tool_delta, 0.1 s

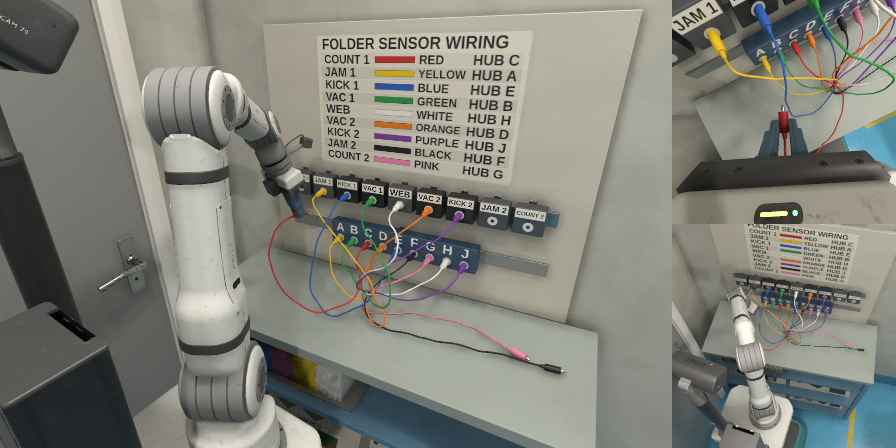R -105 405 944, 27 94 21, 62 0 -79, 13. Base. Camera 671, -1 43 90, 100 3 0

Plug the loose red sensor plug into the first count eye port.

R521444493506500485487 B500500500
